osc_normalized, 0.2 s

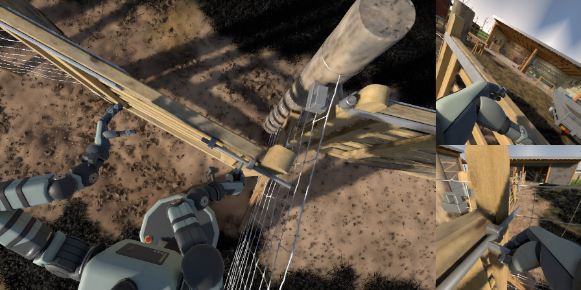R 462 -224 1108, 71 -6 -70, -17 -98 -8, 0, tips 13 33 102, 17 40 104, 4 36 100, -9 36 100. L 529 159 1247, 69 -70 -17, -70 -71 10, 81, tips 13 10 103, 18 -89 104, 3 -89 105, -11 -90 102. Camera 420 -161 2047, 12 3 -99, 24 -97 0

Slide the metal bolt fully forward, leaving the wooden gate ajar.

[-0.006, -0.020, -0.001, 0.000, 0.000, 0.000, 1.00, 0.000, 0.005, -0.008, 0.000, 0.000, 0.000, 0.000, 0.000, 0.000, 0.000, 0.000, 0.000, -0.005, -0.020, 0.003, 0.000, 0.000, 0.000, -1.00, 0.000, 0.000, 0.000, 0.000, 0.000, 0.000, 0.000, 0.000, 0.000, 0.000, 0.000, 0.000]
